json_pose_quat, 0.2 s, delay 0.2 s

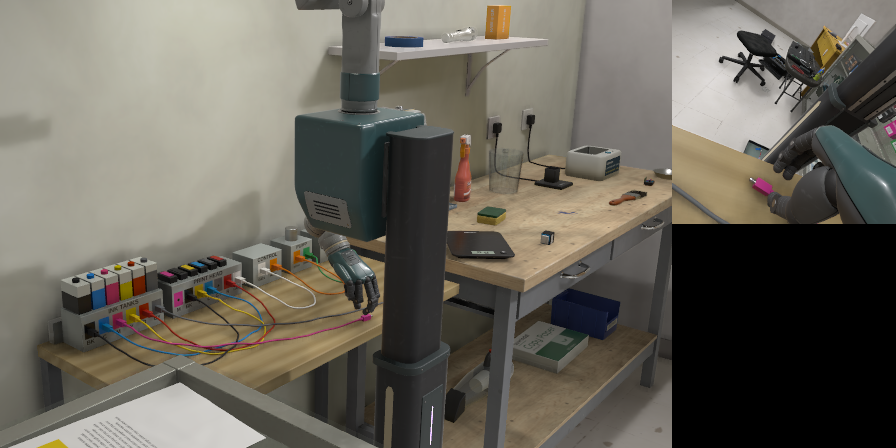R 157 -169 39, -6 -9 -99, -98 18 4, 21, tips 15 29 125, 24 65 125, 7 65 125, -10 40 66, -22 39 60. Base. Camera -877 1162 746, 62 -73 -29, -76 -65 2
{"arm": {"position": [0.157, -0.169, 0.039], "rotation": [0.051, 0.642, -0.765, 0.017], "gripper": 0.021, "thumb": [0.015, 0.029, 0.125], "index": [0.024, 0.065, 0.125], "middle": [0.007, 0.065, 0.125], "ring": [-0.010, 0.040, 0.066], "little": [-0.022, 0.039, 0.060]}, "base": [0.000, 0.000, 0.000]}

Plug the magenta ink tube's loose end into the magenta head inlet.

{"arm": {"position": [0.157, -0.175, 0.027], "rotation": [0.051, 0.631, -0.774, 0.015], "gripper": 0.018, "thumb": [0.015, 0.030, 0.125], "index": [0.024, 0.064, 0.125], "middle": [0.007, 0.063, 0.125], "ring": [-0.010, 0.040, 0.065], "little": [-0.021, 0.039, 0.060]}}
